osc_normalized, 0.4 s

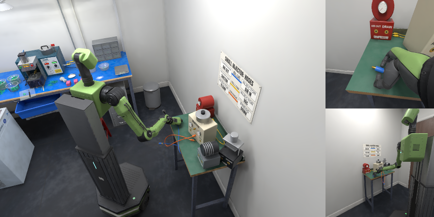R 479 -412 797, 45 23 -86, 45 -89 0, 14, tips 17 27 106, 17 68 108, 6 43 72, -10 40 66. Base. Camera -772 -934 2131, 68 35 -65, 40 -91 -7

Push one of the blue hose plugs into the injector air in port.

[0.002, -0.002, 0.000, 0.000, 0.000, 0.000, 0.84, 0.002, 0.032, -0.002, 0.005, -0.026, -0.001, 0.001, -0.001, 0.006, 0.000, 0.000, 0.000, 0.000, 0.000, 0.000]
